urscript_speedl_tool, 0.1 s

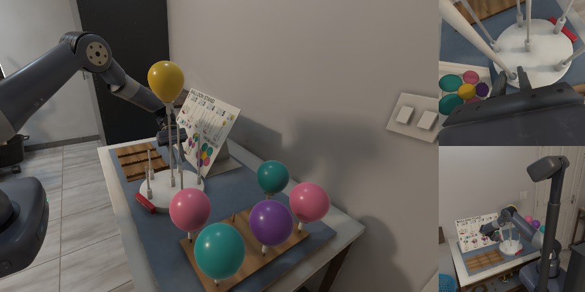R -135 414 695, 36 71 -60, -86 0 -51, 26. Base. Camera 1340, 2 45 90, 100 -5 0

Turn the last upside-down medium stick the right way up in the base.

speedl(in_tool([0.001, 0.001, -0.061, 0.00, 0.00, 0.00]), a=5)
rq_move(196)
set_base([0.000, 0.000, 0.00])
